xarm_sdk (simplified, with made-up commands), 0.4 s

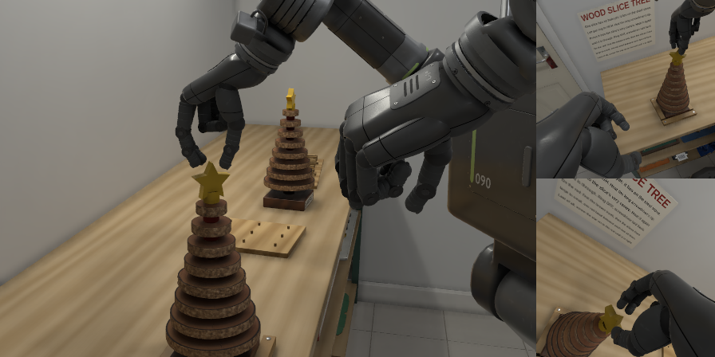R 478 -78 242, 0 -1 -100, 76 -65 1, 24, tips 15 27 124, 24 66 126, 7 67 126, -10 40 66, -21 39 59. L 388 224 273, -18 -36 -91, -89 45 0, 20, tips 15 -22 124, 15 -71 126, 7 -43 74, -10 -40 66, -22 -39 60. Base. Camera 637 672 432, -29 -92 -27, -95 30 1
right.set_servo_cartesian([478.4, -78.1, 242.5, 179.6, 0.2, 49.8])
right.set_gripper_position(216)
right.move_thumb(15.3, 27.1, 124.3)
right.move_index(23.8, 66.4, 125.6)
right.move_middle(6.6, 66.6, 125.6)
right.move_ring(-10.0, 39.9, 65.8)
right.move_little(-21.3, 39.1, 59.3)
left.set_servo_cartesian([388.1, 223.6, 272.9, 180.0, -24.0, -116.6])
left.set_gripper_position(176)
left.move_thumb(15.3, -22.3, 124.5)
left.move_index(15.3, -71.2, 125.7)
left.move_middle(6.6, -43.2, 74.2)
left.move_ring(-9.9, -40.0, 66.0)
left.move_little(-21.5, -39.1, 59.7)
base.move(0.0, 0.0, 0.0)

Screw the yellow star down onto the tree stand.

right.set_servo_cartesian([478.0, -78.0, 241.6, 180.1, 0.2, 97.3])
right.set_gripper_position(215)
right.move_thumb(15.3, 27.2, 124.3)
right.move_index(23.8, 66.5, 125.6)
right.move_middle(6.6, 66.7, 125.6)
right.move_little(-20.9, 39.1, 59.4)
left.set_servo_cartesian([388.4, 223.9, 272.4, 179.9, -23.9, -116.5])
base.move(0.0, 0.1, 0.0)
